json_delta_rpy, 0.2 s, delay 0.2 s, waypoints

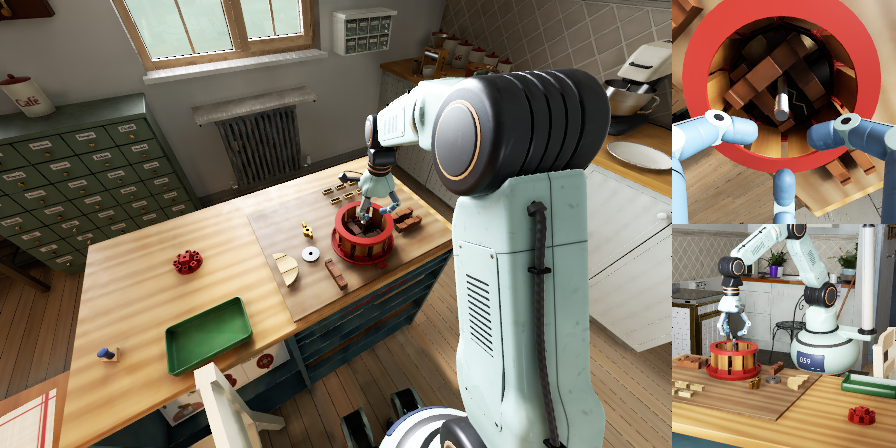R 508 -90 149, 0 0 -100, 53 -85 0, 41, tips 0 -31 135, 24 14 131, -24 14 131. Base. Camera 49 184 664, 64 -22 -73, -33 -94 0

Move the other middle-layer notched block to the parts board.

{"arm": {"position": {"x": -1.3, "y": 56.7, "z": 6.5}, "rotation": {"roll": 0.2, "pitch": 0.2, "yaw": -20.8}, "grip": 0.34, "thumb": {"thumb_x": 0.0, "thumb_y": -1.8, "thumb_z": -1.7}, "index": {"index_x": 4.5, "index_y": 2.1, "index_z": 1.8}, "middle": {"middle_x": -4.1, "middle_y": 1.8, "middle_z": 1.8}}, "base": {"forward": 0.3, "left": 0.9, "turn_left": 0.0}}
